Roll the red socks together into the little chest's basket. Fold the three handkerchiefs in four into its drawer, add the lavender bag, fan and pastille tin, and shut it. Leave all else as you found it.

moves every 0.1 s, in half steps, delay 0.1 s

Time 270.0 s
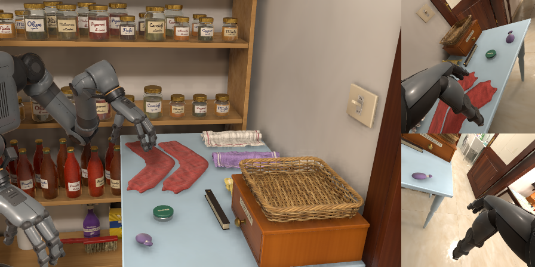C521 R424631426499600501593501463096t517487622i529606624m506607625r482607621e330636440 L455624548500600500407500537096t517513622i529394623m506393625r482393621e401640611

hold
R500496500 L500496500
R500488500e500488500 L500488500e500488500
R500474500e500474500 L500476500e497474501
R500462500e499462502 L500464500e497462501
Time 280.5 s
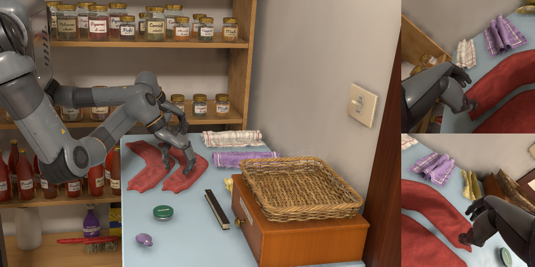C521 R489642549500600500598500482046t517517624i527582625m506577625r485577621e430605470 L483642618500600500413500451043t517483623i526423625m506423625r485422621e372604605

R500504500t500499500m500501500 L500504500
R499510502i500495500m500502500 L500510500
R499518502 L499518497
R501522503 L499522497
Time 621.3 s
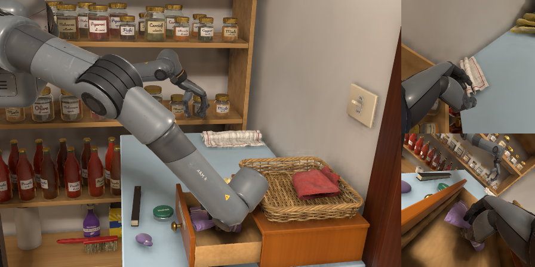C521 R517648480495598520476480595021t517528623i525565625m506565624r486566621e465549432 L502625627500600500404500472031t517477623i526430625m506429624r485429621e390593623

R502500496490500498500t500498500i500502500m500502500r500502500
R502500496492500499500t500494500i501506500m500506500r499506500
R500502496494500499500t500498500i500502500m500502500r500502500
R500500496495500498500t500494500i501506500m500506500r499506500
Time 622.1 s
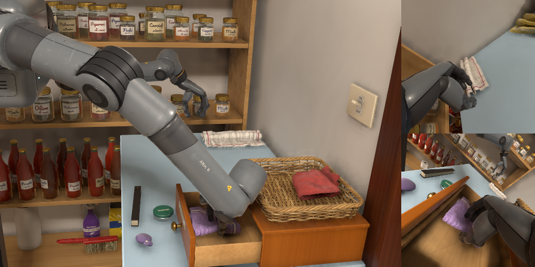C521 R518648478497599510475490596039t517519623i526575625m506575624r485575621e466546432 L502625627500600500404500472032t517477623i526429625m506429624r485429621e390593623

R499458497e493474482 L511500476500504500500t500503500i500497500m500497500r500497500
R501446498e490470478 L513500466500506500500
R499442497 L515500461500508500500t500503500i500498500m500497500r500497500
R498442499 L520500454500508500500i500498500
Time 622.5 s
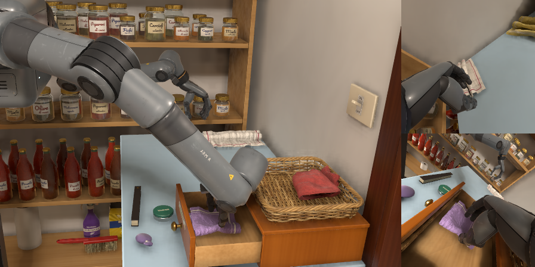C521 R518639478498599510475490596043t517517623i526576625m506577624r485577621e464540428 L504625622499600500403499475038t517480623i526426625m506426625r485426621e392593622

R497446501499502502500 L522500451500508500500t500503500i500497500m500498500r500498500
R493446506497510501500 L524502447500508500500m500498500r500498500
R489444510498518499500 L524502445498510499500t500503500i500498500m500498500r500498500
R481444518498524499500 L524500445499510497500i500498500m500498500r500497500
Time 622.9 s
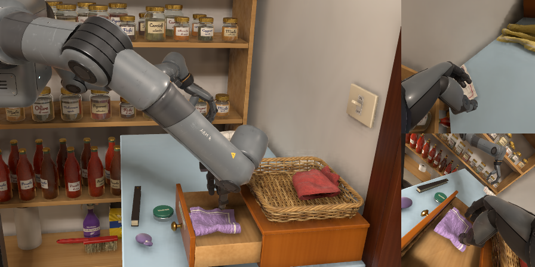C521 R517627478498600509478491597043t517517623i526576625m506577624r485577621e461531424 L509625612499600500402499481043t517483623i526423625m506423625r485423621e397594619

R475446522496530500500 L523502444501508498500t500503500i500498500m500498500
R472456523496534500500 L521502448500508500500t500503500i500497500m500497500r500497500
R472466523496536500500t500499500i500501500m500501500r500501500 L519502452500508500500
R472478523497534501500 L520502454500506500500t500503500i500497500m500497500r500497500
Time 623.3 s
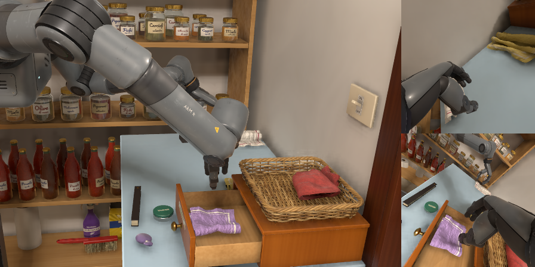C521 R513616482500600506500494600043t517517623i526576625m506577624r485577621e454521417 L514626600500600500401500487049t517486623i526421625m506421625r484420621e403595615

R472488523499532502500t500498500i500502500m500502500r500502500e475484482 L520504456500504500500
R469494521497534501500t500498500i500502500m500502500r500502500e475490482 L519506452500506500500t500503500i500497500m500497500r500497500
R468496518497536501500t500498500i500503500m500502500r500503500e478490486 L519508452500506500500
R465496519499536502500t500498500m500502500e481486489 L519508452500506500500t500503500i500497500m500497500r500497500
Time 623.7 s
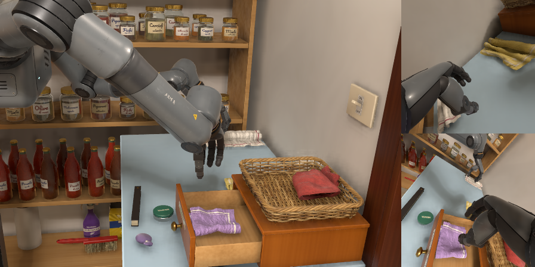C521 R507613487501600504525496597047t517515623i526578625m506578625r485578621e448517413 L518627590499600500400499492055t517489623i527418625m506418625r484417621e408596611

R463496523499538502500t500498500i500502500m500502500r500502500e487476499 L519510452498506499500
R463496523497538501500t500497500i500502500m500503500r500502500e498460514 L519512452499506497500t500503500i500497500m500497500r500497500
R466496522497536501500m500502500e509446530 L519512454500506500500
R479496513499522502500e507462523 L512506473
